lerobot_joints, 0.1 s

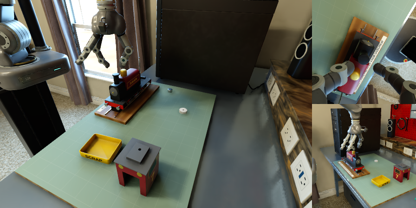R joints -42 8 -22 114 -16 69 147, 475 159 239, 0 0 -100, -85 -52 0, 35, tips 0 -30 176, 30 122 160, 0 28 178, -30 124 157. Torso joints 772. Base. Camera 938 -273 456, -44 71 -55, 84 54 2
{"j1.pos": -41.8, "j2.pos": 7.8, "j3.pos": -22.4, "j4.pos": 114.1, "j5.pos": -15.6, "j6.pos": 69.0, "j7.pos": 147.4, "grip.pos": 23, "thumb_x.pos": 0.0, "thumb_y.pos": -30.3, "thumb_z.pos": 175.8, "index_x.pos": 30.3, "index_y.pos": 121.6, "index_z.pos": 159.8, "middle_x.pos": 0.0, "middle_y.pos": 27.8, "middle_z.pos": 178.2, "ring_x.pos": -30.3, "ring_y.pos": 124.3, "ring_z.pos": 157.0, "t1.pos": 772.1, "forward.pos": 0.0, "left.pos": 0.0, "turn_left.pos": 0.0}

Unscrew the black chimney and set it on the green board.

{"j1.pos": -41.7, "j2.pos": 8.5, "j3.pos": -22.3, "j4.pos": 114.7, "j5.pos": -14.8, "j6.pos": 67.6, "j7.pos": 147.6, "grip.pos": 23, "thumb_x.pos": 0.0, "thumb_y.pos": -30.2, "thumb_z.pos": 175.9, "index_x.pos": 30.3, "index_y.pos": 125.0, "index_z.pos": 156.4, "middle_x.pos": 0.0, "middle_y.pos": 27.8, "middle_z.pos": 178.4, "ring_x.pos": -30.3, "ring_y.pos": 124.4, "ring_z.pos": 156.9, "t1.pos": 772.1, "forward.pos": 0.1, "left.pos": 0.0, "turn_left.pos": 0.0}
